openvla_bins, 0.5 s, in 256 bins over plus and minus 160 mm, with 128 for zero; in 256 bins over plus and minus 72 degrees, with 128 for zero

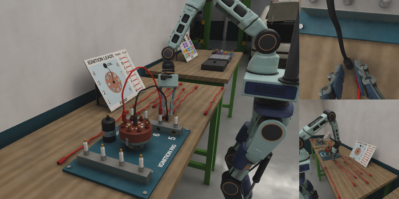R 85 61 1143, -2 100 3, -100 -3 5, 24. Base. Camera 1328, 0 -93 -36

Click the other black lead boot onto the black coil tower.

128 134 126 129 128 128 0 128 128 128
